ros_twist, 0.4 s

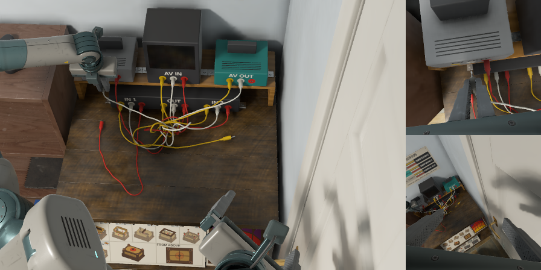R 305 -220 677, 66 30 -69, 5 -93 -36, 128. L 580 562 138, 21 17 -96, 63 -78 0, 11. Base. Camera -41 -419 1527, 41 38 -83, 66 -75 -1

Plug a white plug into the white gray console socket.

right_twist: {linear: {x: -0.001, y: -0.001, z: 0.000}, angular: {x: 0.00, y: 0.00, z: 0.00}}
right_gripper: {position: 0.128}
left_twist: {linear: {x: 0.014, y: 0.010, z: 0.000}, angular: {x: 0.00, y: 0.00, z: 0.00}}
left_gripper: {position: 0.000}
cmd_vel: {linear: {x: 0.000, y: 0.000}, angular: {z: 0.000}}
